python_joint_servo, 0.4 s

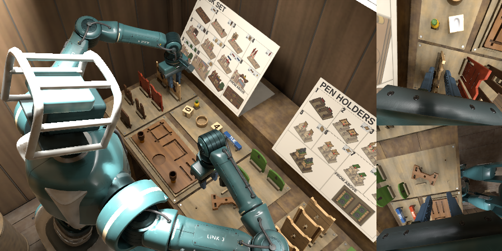R joints 81 57 -73 134 93 -100 -10, 322 -196 159, 0 0 -100, -100 5 0, 36. L joints 104 33 -124 74 -71 69 -63, 560 248 83, 0 0 -100, -99 11 0, 26. Torso joints 371. Base. Camera -95 -573 1191, 40 45 -80, 74 -67 -1
right.servo_j([1.413, 0.995, -1.279, 2.338, 1.621, -1.744, -0.181])
right.gripper.move(0.036)
left.servo_j([1.814, 0.583, -2.160, 1.285, -1.231, 1.208, -1.098])
left.gripper.move(0.026)
torso.move(0.371)
base.move(0.000, 0.000, 0.000)

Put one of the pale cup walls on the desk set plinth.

left.gripper.move(0.000)
